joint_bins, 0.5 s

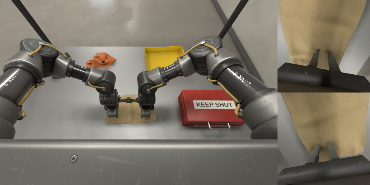R joints 74 -1 -123 95 -59 -19 95, 376 -35 14, 0 0 -100, 100 1 0, 28. L joints 73 15 -122 105 -58 -25 88, 376 134 14, 1 0 -100, -100 -1 -1, 28. Torso joints 854. Base. Head 0 61. Camera 115 0 732, 48 0 -87, 0 -100 0

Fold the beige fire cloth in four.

127 128 128 131 127 126 130 57 127 128 128 130 127 126 131 58 128 128 128 128 128 128
